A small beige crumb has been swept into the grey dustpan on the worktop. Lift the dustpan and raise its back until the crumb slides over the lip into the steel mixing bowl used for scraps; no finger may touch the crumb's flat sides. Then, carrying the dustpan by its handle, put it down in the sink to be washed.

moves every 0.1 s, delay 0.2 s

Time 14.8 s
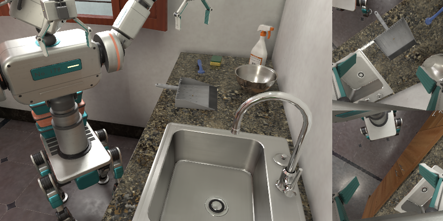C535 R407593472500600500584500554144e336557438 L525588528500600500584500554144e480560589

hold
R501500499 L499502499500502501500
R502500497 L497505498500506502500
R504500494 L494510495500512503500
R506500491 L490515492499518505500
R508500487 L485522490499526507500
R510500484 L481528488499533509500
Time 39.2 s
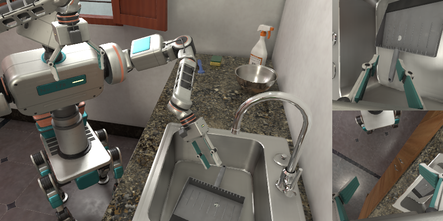C535 R421605451500600500584500554144e344570434 L538683429548573451436567538047e517612542

L486439513
L488451511
L491464508
L495480504
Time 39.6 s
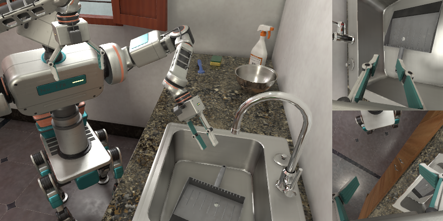C535 R421605451500600500584500554144e344570434 L533663434548573451436567538047e514604549

hold
hold
L500499500
hold
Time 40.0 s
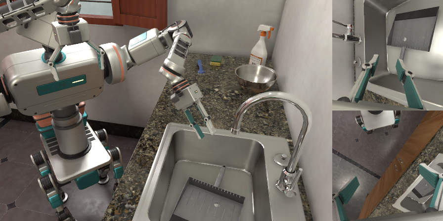C535 R421605451500600500584500554144e344570434 L532658435548573452436567538047e513602550

hold
hold
hold
hold
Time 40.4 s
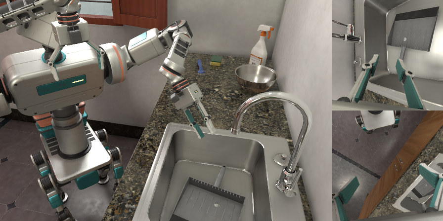C535 R421605451500600500584500554144e344570434 L532658435548573452436567538047e513602550

hold
hold
hold
hold
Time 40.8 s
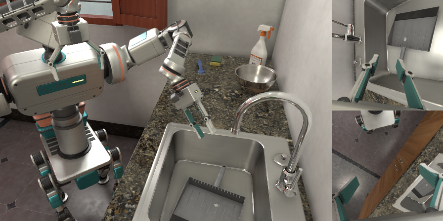C535 R421605451500600500584500554144e344570434 L532658435548573452436567538047e513602550

done
